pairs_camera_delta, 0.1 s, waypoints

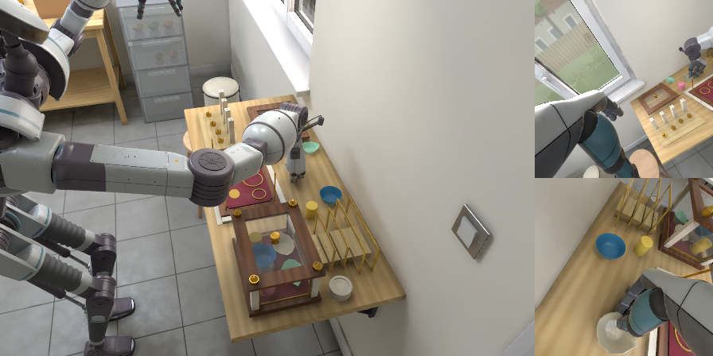R 104 -24 1520, -2 33 95, 2 95 -32, 0, tips 21 48 154, 34 68 155, 9 67 155. L -403 -617 1527, -1 72 70, -97 17 -18, 119, tips 21 14 152, 30 -130 154, 6 -130 154. Base. Camera 1067, 1 -72 -70

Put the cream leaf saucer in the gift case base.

R: position x=-2 y=-6 z=-7 rotation rx=-0.2 ry=+0.0 rz=-0.3 thumb thumb_x=+1 thumb_y=+7 thumb_z=-2 index index_x=-1 index_y=-4 index_z=-2 middle middle_x=+0 middle_y=-4 middle_z=-2 | L: rotation rx=+0.0 ry=-0.1 rz=+0.1 | base forward=+0 left=+0 turn_left=+0.0
